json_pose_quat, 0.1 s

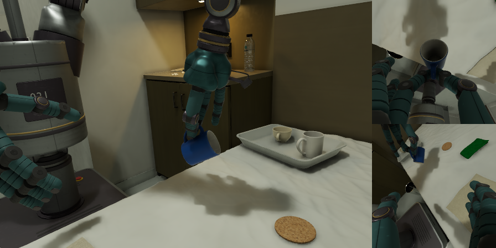R 603 -86 759, 18 73 -66, 72 -56 -42, 202, tips 0 -119 232, 37 116 235, 0 116 235, -37 116 235. L 665 275 719, -27 -10 -96, 47 -88 -4, 0, tips 0 11 231, 37 -125 232, 0 -3 233, -37 -125 232. Camera 1203 -207 952, -73 62 -29, 66 75 -7
{"right": {"position": [0.603, -0.086, 0.759], "rotation": [0.337, -0.850, -0.330, -0.235], "gripper": 0.202, "thumb": [0.000, -0.119, 0.232], "index": [0.037, 0.116, 0.235], "middle": [0.000, 0.116, 0.235], "ring": [-0.037, 0.116, 0.235]}, "left": {"position": [0.665, 0.275, 0.719], "rotation": [0.017, 0.959, 0.244, -0.145], "gripper": 0.000, "thumb": [0.000, 0.011, 0.231], "index": [0.037, -0.125, 0.232], "middle": [0.000, -0.003, 0.233], "ring": [-0.037, -0.125, 0.232]}}

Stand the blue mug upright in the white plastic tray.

{"right": {"rotation": [0.335, -0.850, -0.330, -0.236]}, "left": {"position": [0.664, 0.317, 0.726], "rotation": [0.007, 0.943, 0.314, -0.106], "thumb": [0.000, -0.005, 0.223], "index": [0.037, -0.125, 0.231], "middle": [0.000, 0.021, 0.220]}}
